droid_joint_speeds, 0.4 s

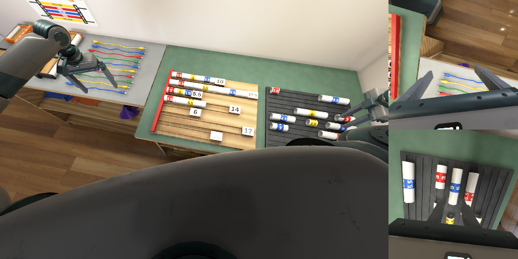R joints 48 101 -93 87 103 -46 -86, 262 -775 890, 0 1 -100, -92 38 0, 42. L joints 62 44 -66 88 70 -92 39, 648 328 948, 0 0 -100, 0 100 0, 128. Torso joints 833. Base. Head -12 68. Camera 110 -14 1532, 37 -8 -93, -21 -98 0

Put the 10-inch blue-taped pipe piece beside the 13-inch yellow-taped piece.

[-0.01, -0.03, -0.06, -0.15, 0.14, 0.03, -0.18, 0.67, 0.00, 0.00, 0.00, 0.00, 0.00, 0.00, 0.00, 0.00, 0.000, 0.000, 0.000, 0.000, 0.00, 0.00]
